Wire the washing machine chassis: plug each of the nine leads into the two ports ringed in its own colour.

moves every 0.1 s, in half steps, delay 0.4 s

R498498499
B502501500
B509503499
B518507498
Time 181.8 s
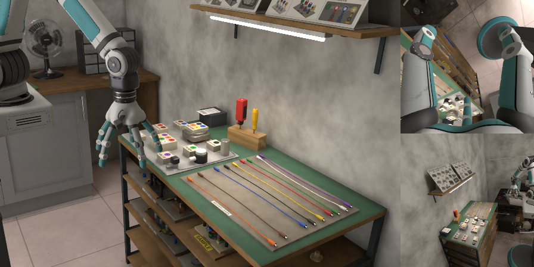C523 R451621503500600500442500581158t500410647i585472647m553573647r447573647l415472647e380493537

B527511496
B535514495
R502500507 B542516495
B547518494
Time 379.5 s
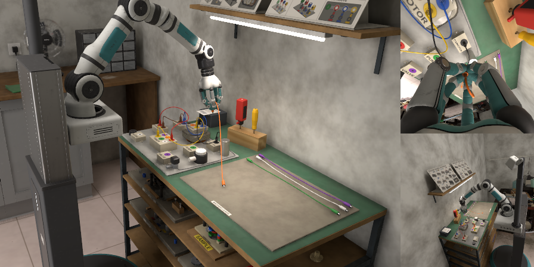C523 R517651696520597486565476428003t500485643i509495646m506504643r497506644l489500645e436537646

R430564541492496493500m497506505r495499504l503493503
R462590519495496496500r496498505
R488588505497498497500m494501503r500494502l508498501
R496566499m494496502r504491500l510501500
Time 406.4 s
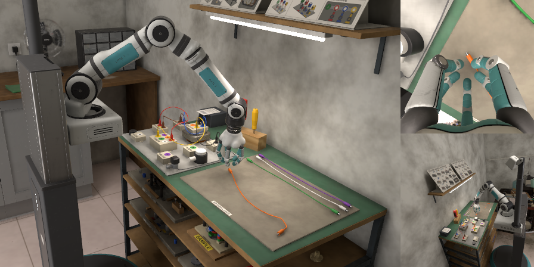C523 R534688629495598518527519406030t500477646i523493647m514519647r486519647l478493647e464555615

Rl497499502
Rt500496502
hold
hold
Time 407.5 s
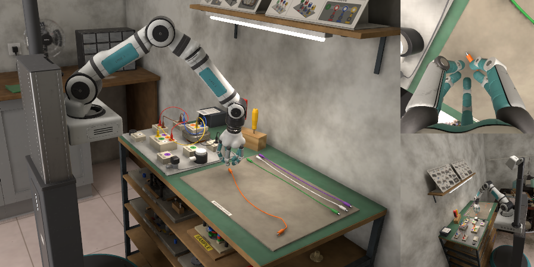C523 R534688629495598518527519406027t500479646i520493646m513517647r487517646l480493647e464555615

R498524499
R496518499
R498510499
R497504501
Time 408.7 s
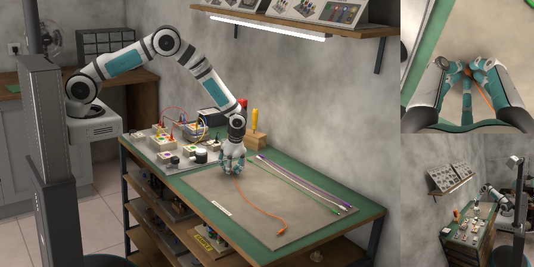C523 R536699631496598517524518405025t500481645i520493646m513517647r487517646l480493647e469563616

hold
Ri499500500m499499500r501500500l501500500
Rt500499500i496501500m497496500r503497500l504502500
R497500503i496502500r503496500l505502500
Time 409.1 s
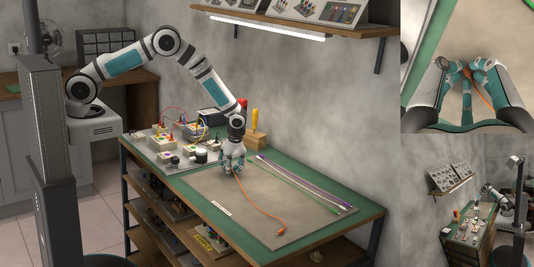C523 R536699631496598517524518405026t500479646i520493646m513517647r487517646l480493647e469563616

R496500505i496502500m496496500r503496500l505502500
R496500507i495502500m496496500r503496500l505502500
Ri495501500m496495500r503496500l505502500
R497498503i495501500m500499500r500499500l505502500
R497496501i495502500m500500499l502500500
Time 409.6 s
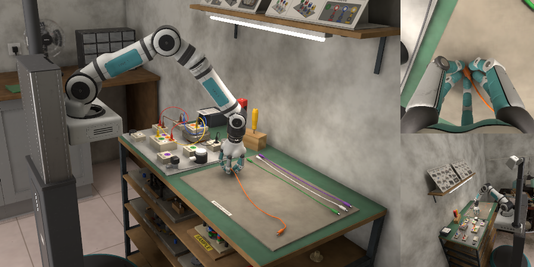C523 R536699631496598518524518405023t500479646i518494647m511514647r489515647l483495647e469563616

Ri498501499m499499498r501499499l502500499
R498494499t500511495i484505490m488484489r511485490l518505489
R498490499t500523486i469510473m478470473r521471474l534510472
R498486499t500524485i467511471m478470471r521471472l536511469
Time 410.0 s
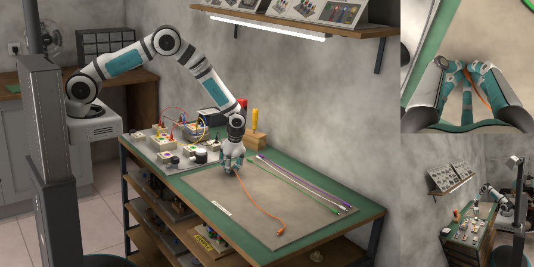C523 R536699633495598517524518404018t500478646i513496647m508511648r491512647l487496648e469563617

R498484499t500519487i467512470m480474473r519475474l535512468
R498480499t500518488m481475474r518477475
R498474499m482475475r518477476
R498464499
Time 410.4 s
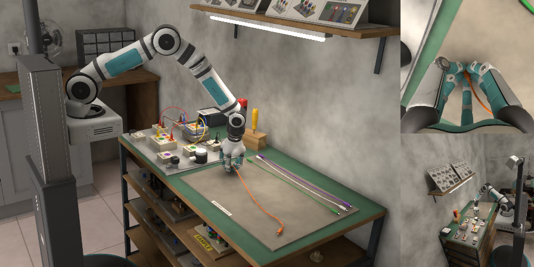C523 R536698633496598517524518404008t500484644i511496646m506507645r493508645l489496647e469562617

R498458499
R498470499
R498486499
hold
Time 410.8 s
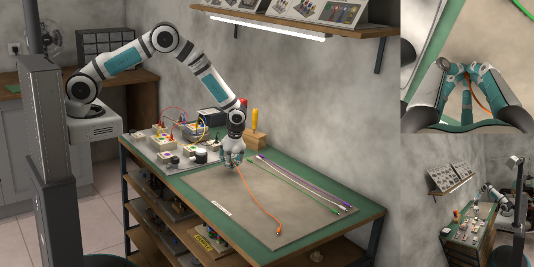C523 R536694633496598517524518404006t500485643i510496646m505506644r494507644l489496646e467560617

hold
hold
hold
R498464499
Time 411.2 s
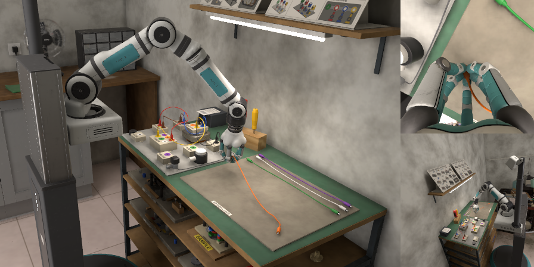C523 R536689633496598517524518404006t500485643i510496646m505506644r494507644l489496646e465556617

R498426499497498497500
R496394505494494494500t500519488i465513467m481474473r518476475l537513465
R489386515492490493500t500517489i467512470m482475475r517477477l535512468
R483388534488488492500t500519488i465513467m481474473r518476475l537513465
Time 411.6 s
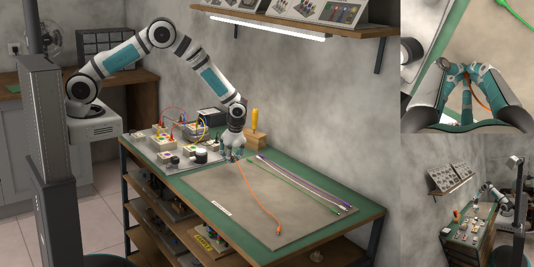C523 R536689633496598517524518404006t500485643i510496646m505506644r494507644l489496646e465556617

R472398554487488489500t500522485i462514461m479471467r520473470l540514459
R463420576487486489500t500524482i460514455m477468462r522470464l543514453
R454444592486484491500t500520486i464513464m480472470r519474472l539513462
R448470603484484491500t500516489i467512469m482475475r517477477l536512467
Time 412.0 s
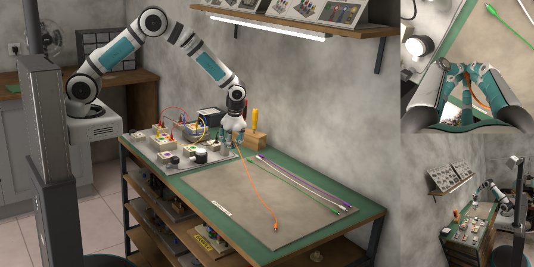C523 R535669634499599513528513405006t500485643i510496646m505506644r494507644l489496646e456545618

R446486609482484490500i467512470m483475476r517477478
R446494611482484490500
R446498609484482491500
R446498609484482491500
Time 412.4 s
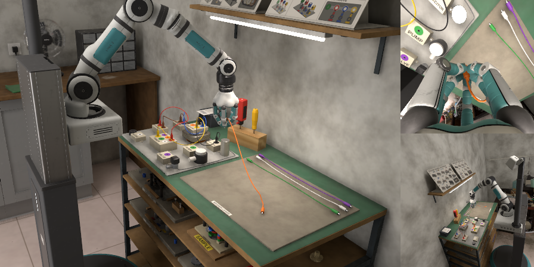C523 R528652649505600503538501408005t500485643i510496645m505506644r495507644l489496646e442534625

R446498609482484492500
R446498609482484492500
R445500608483484493500
R445504606483484493500
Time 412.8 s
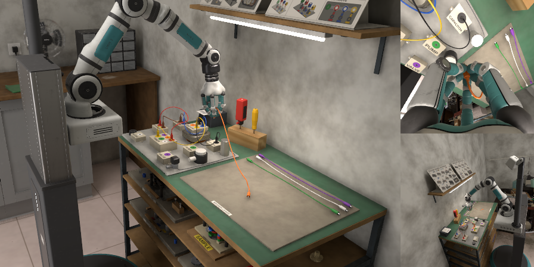C523 R517651672513599491549486414006t500485643i510496646m505506644r494507644l489496646e435532636

R448510605483486495500
R451526602485488495500
R456544591487488496500
R469568557489490496500t500518488i465513466m482473473r517476475l538512463
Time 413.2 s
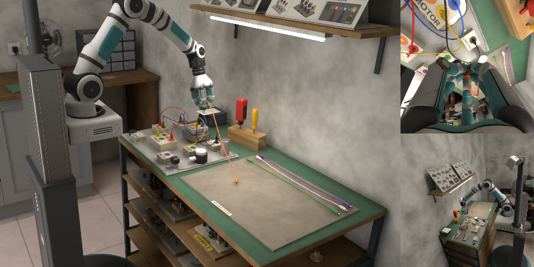C523 R506651695521596480557472423006t500485643i510496646m505506644r494507644l489496646e431535648

R486584523490492497500t500516490i467512469m483475476r516477478l536512466
R497578503494496498500t500518489i465513466m482473473r517476476l538512463
R499560497498498499500t500516490i467512469m483475476r516477479l537512466
R499530497
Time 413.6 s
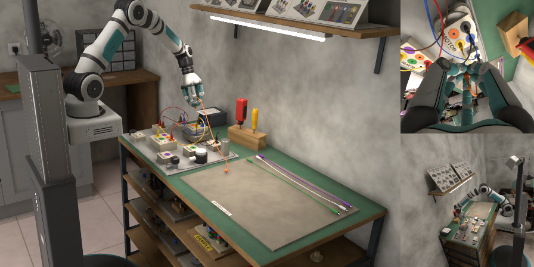C523 R495656717527592471563460433006t500485643i510496646m505506644r494507644l489496646e429545664

Rt500519487i468511472m481474473r518476474l534511470
hold
R499498496
hold
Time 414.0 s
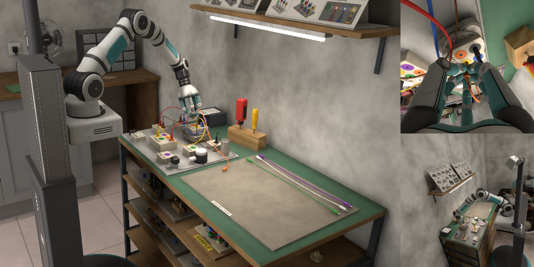C523 R494672721529590467565456438006t500485644i510496645m505506644r494507644l489496646e431555672

hold
hold
R501506496501500503500
R501514496503500505500
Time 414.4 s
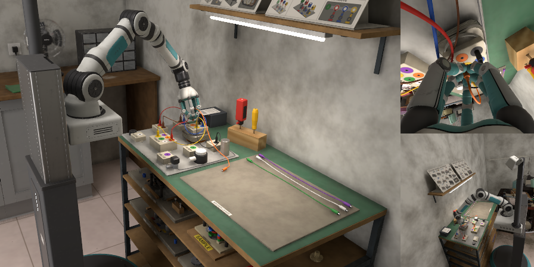C523 R494674720529590467565456438005t500485644i510496646m505506644r494507644l489496646e431555673

R501516496
R499512496
R499510496
R499510497
R499512497
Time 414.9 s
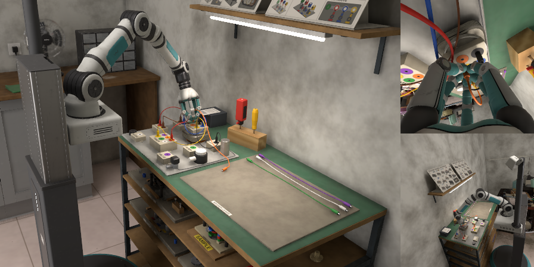C523 R494675720528590468566458438005t500485644i510496646m505506644r494507644l489496646e432556673

R499514497t500520486i467512470m480473471r519474473l536512468
R501520496t500523483i463513464m478470465r521472467l539513462
R502524494t500526480i461513459m476468460r523469462l542514456
R502530492t500527479i459514456m476466457r524468459l543513453
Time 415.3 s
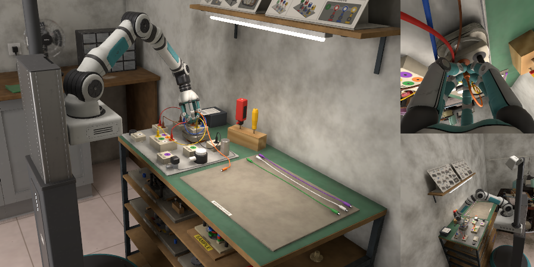C523 R494678720527591468566458437005t500485644i510496646m505506644r494507644l489496646e433557673

R503534490l543512454
R502526492t500526480i460512457r523468460l543512455
R502522492
R502510494
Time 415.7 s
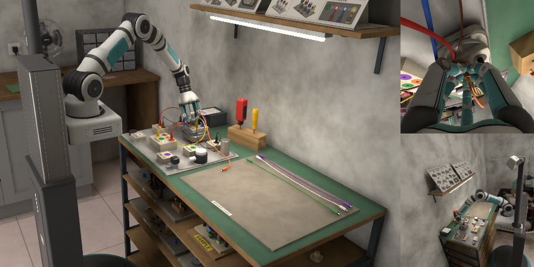C523 R494679720528591468566458437005t500486643i510497645m505507644r495507644l489498646e433558674

R499500496
R499498496
hold
hold
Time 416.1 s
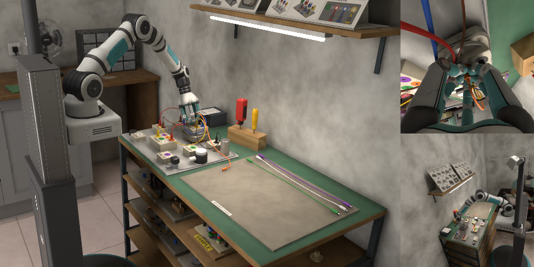C523 R494681720528591469566458437004t500487642i510499644m504507644r496508644l489499645e434559674

R501496496
R501494496
Rt500524482i462511461m477468460r522469463l541510458
Ri461511460l542511458
Rt500526480i460512457m476466457r523468460l543511455
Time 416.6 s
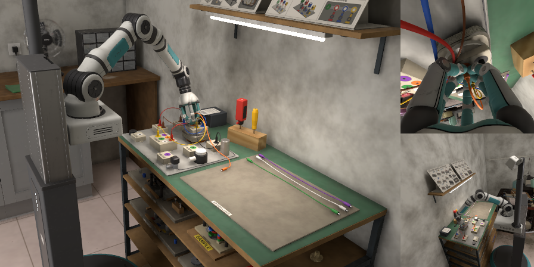C523 R494680720527591468566458437004t500486642i510498645m505507644r495507644l489499646e433559674

hold
Rt500525481i460512458m476467458
Rt500519488i469509472m481475472r518475474l534509470
Rt500505498i490502491m495493492r505494493l511502490
Rt500494504i508496501m507509501r494508502l493496500
Rt500493504i511496502m508512502r493510503l490495501
Rt500492504i510496502m509512503l490495501
R499498497i506498502m507511503
R496496501t500494503m505507502l498499501
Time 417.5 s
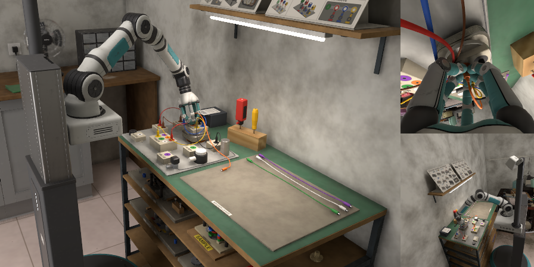C523 R494680720527591468566458437007t500485643i511497645m505507644r494508644l488498646e433558674

R491488501r499501500
R494468500t500494503
R496444499t500497501m501501500l501501500
R499414497499496502500t500502499m500499500
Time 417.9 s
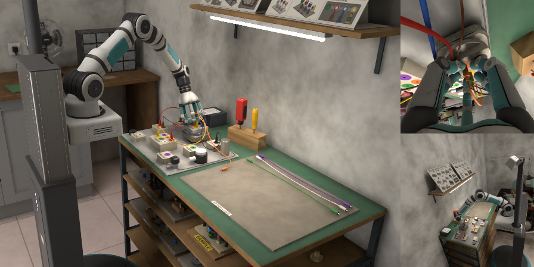C523 R494679720527591468566458437027t500480646i521493647m514519647r488517647l479493646e433558674

R504402489498492506500t500503498m498497500
R522422450496482511500t500503498m497496499
R541454410496472520500
R550478388497464524500
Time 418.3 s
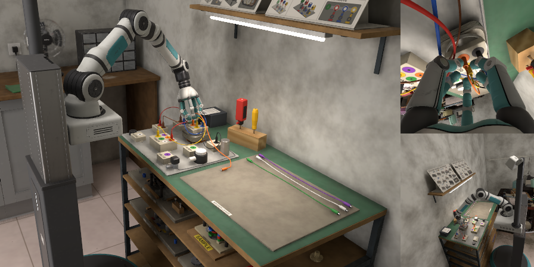C523 R493671721527591468566458438033t500475649i521493647m516522647r487517647l479493647e432555672

R553490387496460526500
R551496386496454526500
R551498386497450529500
R552496384499446529500
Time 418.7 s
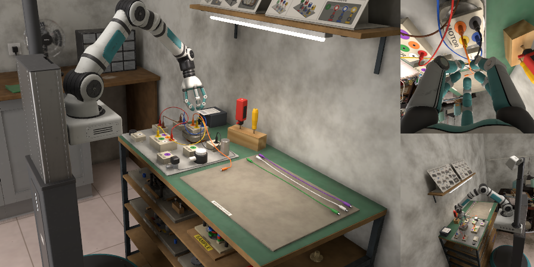C523 R497658711524592470577463448028t500478646i521493647m514519647r487517647l479494647e431544662

R553498385501444530500
R553498387502444528500
R551500386504444528500
R551508386506444527500
